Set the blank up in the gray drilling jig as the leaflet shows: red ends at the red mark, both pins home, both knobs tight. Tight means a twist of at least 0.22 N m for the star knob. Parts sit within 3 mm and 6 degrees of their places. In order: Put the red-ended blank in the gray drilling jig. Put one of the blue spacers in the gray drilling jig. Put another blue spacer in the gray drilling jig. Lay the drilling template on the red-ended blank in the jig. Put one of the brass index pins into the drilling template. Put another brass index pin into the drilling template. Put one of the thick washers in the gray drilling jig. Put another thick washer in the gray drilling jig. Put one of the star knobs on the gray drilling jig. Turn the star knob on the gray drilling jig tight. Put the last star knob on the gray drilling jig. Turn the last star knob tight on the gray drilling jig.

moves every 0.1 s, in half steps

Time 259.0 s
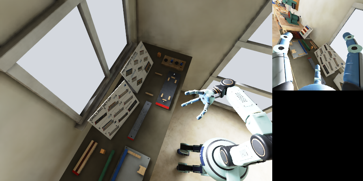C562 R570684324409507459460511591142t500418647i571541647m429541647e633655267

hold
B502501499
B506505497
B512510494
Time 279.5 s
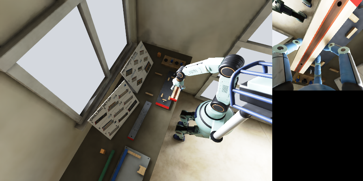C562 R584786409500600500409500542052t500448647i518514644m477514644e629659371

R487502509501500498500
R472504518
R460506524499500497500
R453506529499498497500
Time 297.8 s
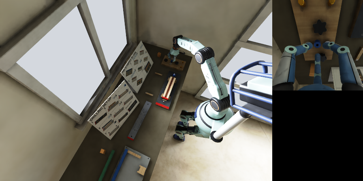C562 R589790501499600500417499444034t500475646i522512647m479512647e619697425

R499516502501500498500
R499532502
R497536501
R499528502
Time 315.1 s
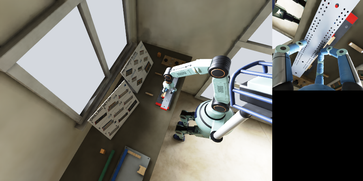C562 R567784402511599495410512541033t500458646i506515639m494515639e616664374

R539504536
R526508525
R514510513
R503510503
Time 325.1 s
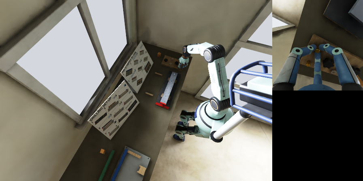C562 R611799480500600500410500544011t500488647i511506647m487508647e627681415

Rt500511495i491495494m512493494
Rt500509496m511494495
hold
hold
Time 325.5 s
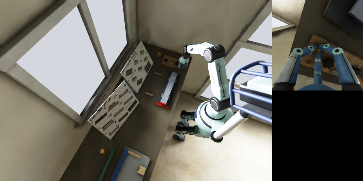C562 R611799481500600500410500544009t500489647i511506646m488508647e627681415

R500474500500498500500
R497446497500494500500
R489434482500480500500
R475438464500464500500
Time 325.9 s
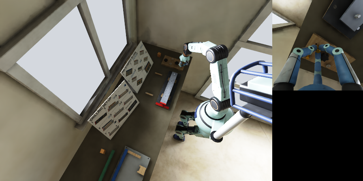C562 R609788478500600500406500534009t500490647i511506646m488508647e628677410

R461456442500450500500
R448472421500438500500m510493494
R444488410498432499500
R441496409497428501500i491495495m511492493
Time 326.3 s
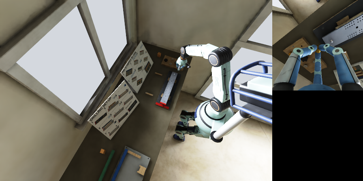C562 R598783461500600500401500487009t500489647i511506646m488508647e626669397

R439500408497428501500t500509495i489494494m512491493
R443500410497430501500t500511494i488494493m513491492
R445500413497436501500
R449502424499446502500t500510495
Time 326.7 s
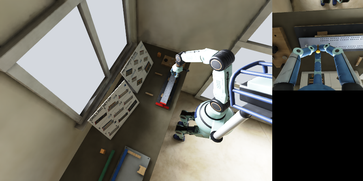C562 R585783442500600500419500441008t500490647i510506646m488508647e624666387

R462508443499462502500
R477512463498476499500
R488514483t500509496i490495495m511492494
R495514496499498502500t500507497i492496496m509493495
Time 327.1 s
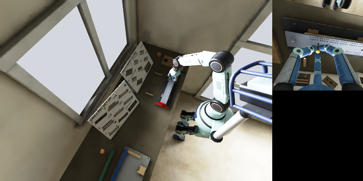C562 R581785435500600500429500429009t500490647i511506646m488508647e622665384

R500510500
R502508501
R500504500
R500502500
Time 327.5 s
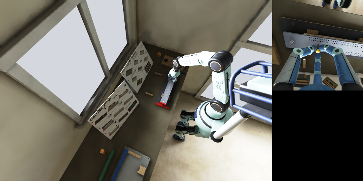C562 R581787435500600500429499430009t500489647i511506646m488508647e621666385

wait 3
R498500499
R496502500
hold
R498502499
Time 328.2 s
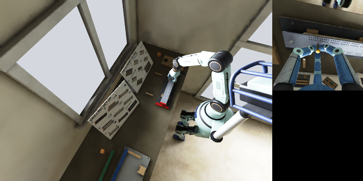C562 R580787435500600500429499430009t500489647i511506646m488508647e621666385

hold
R500504500
R500506500
R500508500
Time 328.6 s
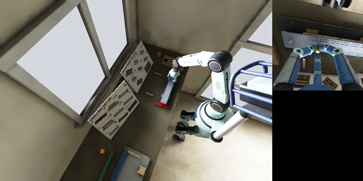C562 R580788435499600500429499430009t500489647i511506646m488508647e620666386

R500510500
R500510500
R500510500
R500510500
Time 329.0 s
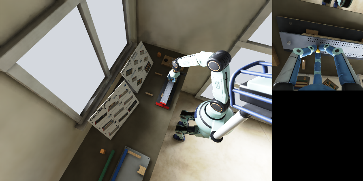C562 R580790435500600500429499430009t500489647i511506646m488508647e619667387

R500510500
R500510500
R500510500
R500512500
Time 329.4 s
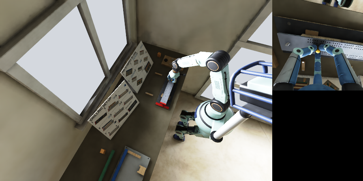C562 R580792435500600500429500430009t500489647i511506646m488507647e619668388

R500510500
R500498500t500509496i491496496m511492494
hold
Ri491496495m511492493
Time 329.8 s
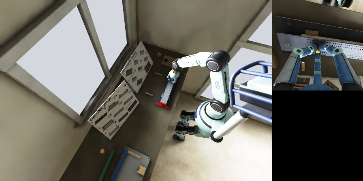C562 R580792435500600500429499430009t500489647i511506646m488507647e619668388

hold
hold
hold
Rt500504498i495498498m506496497
R500500500500502500500t500499500i500500501m500500501
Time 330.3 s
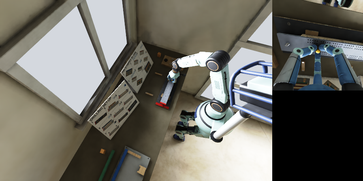C562 R580792435500600500429500430009t500489647i511506646m488507647e619668388

R500500500500504500500t500498500i502501500m498501500
Rt500496500i503502500m497502500
R500500500500502500500t500491499i506504499m494503499
Rt500493499
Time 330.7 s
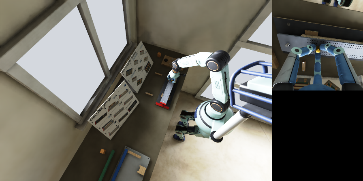C562 R580792435500600500428499431018t500484647i514508646m484509647e619668388

Ri503501500m498501499
hold
R500496500m501499500
R501478503
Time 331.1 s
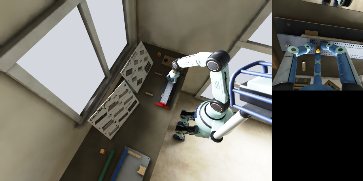C562 R580792435500600500427499431024t500480646i517510646m482510646e619668387

R505462509500502500500
R520464533500512500500
R537476563500524500500
R549488584499532497500
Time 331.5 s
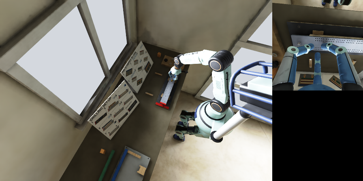C562 R585785442499600500421499438024t500480646i517510646m483510646e622666388

R554496593499538497500
R554500593501542498500
R556500594503544499500
R556500594503544499500
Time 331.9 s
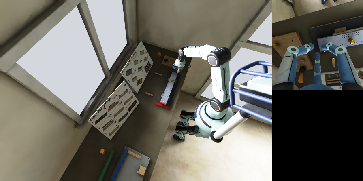C562 R597785462500600499406500465024t500480646i517510646m483510646e624670398

R557500595501546498500
R557502597501546498500
R555502596503544499500
R552502588503538499500
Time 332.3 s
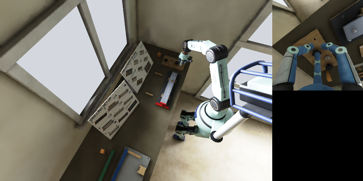C562 R609785483500600499400500498024t500480646i517510646m483510646e628678411

R547506579503532499500
R537512559503522499500
R523516537502514501500
R509516518
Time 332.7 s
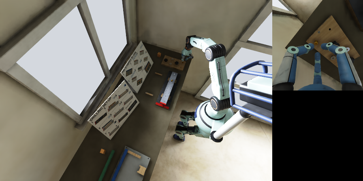C562 R618787496500600500401500517024t500480646i517509646m483510646e631685420

R502514505501502498500
R500510500
R498508499
R501506498
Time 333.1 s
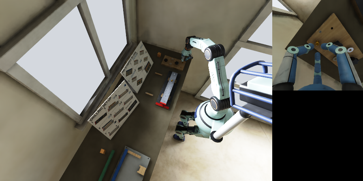C562 R618789497501600500402501518024t500480646i517509646m483510646e631686422

hold
R500500500
hold
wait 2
R502518501499500502500
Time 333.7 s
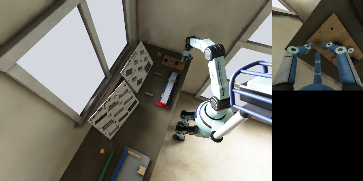C562 R618790497501600500402501518024t500480646i517509646m483510646e631686422

R502536501
R502540501
R501534498502500501500
R501522498
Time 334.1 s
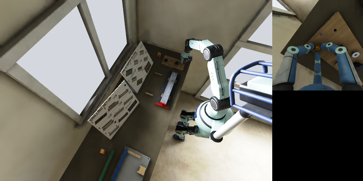C562 R618797497500600500402500518024t500480646i517509646m483510646e631689424

R500510500
R500504500
hold
hold
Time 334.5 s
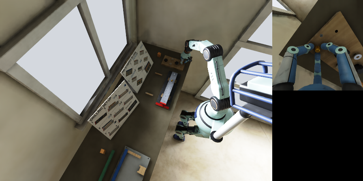C562 R618799497500600500402500518024t500480646i517509646m483510646e631690424

Rt500504500i496498500m504498500
hold
Rt500505500i496498500m504498500
Rt500505500i496498500m504498500
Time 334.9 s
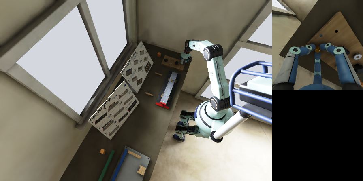C562 R618799497500600500402500518015t500485646i513507646m487508647e631690424

Rt500504500i496498500m504498500
Rt500505500i496498500m504497500
Rt500501499i498499499m502499499
Rt500505497i493496496m507496496
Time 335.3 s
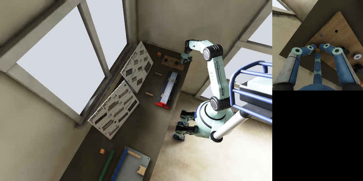C562 R619799497500600500402500518011t500487647i512507647m488507647e631690424

Rt500508495i489494493m511493493
Rt500510495i488493492m513493492
Rt500509496i489494493m512493493
hold
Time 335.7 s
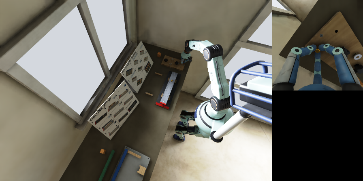C562 R618799497500600500402500518009t500488646i511506646m489506646e631690424

Ri489494494
hold
hold
R500474500
R497446497
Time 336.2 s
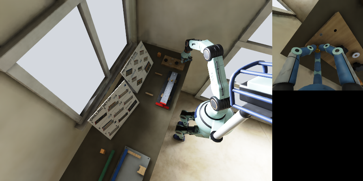C562 R618795497500600500402500518009t500488646i511506646m489506646e631689424

R491430485500496500500
R482428467500492500500
R469444444498488499500
R460466424498488499500
